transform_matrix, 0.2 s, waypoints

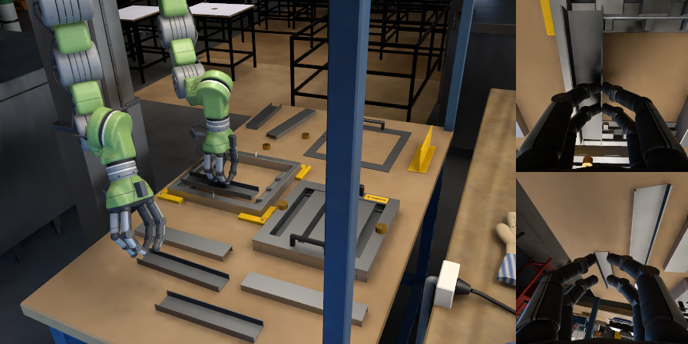R 426 -438 101, 39 -27 -88, 15 96 -23, 14, tips 18 -15 146, 18 15 147, -18 14 146, -18 -14 146. L 382 -69 56, 0 -2 -100, 0 100 -2, 0, tips 18 5 145, 18 -6 146, -18 -6 145, -18 6 145. Base. Camera 1030 -998 709, -44 75 -49, 88 47 -5
right matrix: -0.910 0.146 0.388 0.426 0.039 0.962 -0.270 -0.438 -0.413 -0.231 -0.881 0.101; gripper: 0.014; thumb: 0.018 -0.015 0.146; index: 0.018 0.015 0.147; middle: -0.018 0.014 0.146; ring: -0.018 -0.014 0.146
left matrix: -1.000 0.003 -0.002 0.382 0.003 1.000 -0.020 -0.069 0.002 -0.020 -1.000 0.056; gripper: 0.000; thumb: 0.018 0.005 0.145; index: 0.018 -0.006 0.146; middle: -0.018 -0.006 0.145; ring: -0.018 0.006 0.145
base: 0.000 0.000 0.000

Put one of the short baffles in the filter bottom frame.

right matrix: -0.910 0.146 0.388 0.426 0.039 0.962 -0.271 -0.438 -0.413 -0.231 -0.881 0.101; middle: -0.018 0.015 0.146; ring: -0.018 -0.015 0.146
left matrix: -1.000 0.003 0.017 0.383 0.003 0.999 -0.033 -0.068 -0.017 -0.033 -0.999 0.051; thumb: 0.018 -0.019 0.130; index: 0.018 0.029 0.120; middle: -0.018 0.029 0.121; ring: -0.018 -0.029 0.121
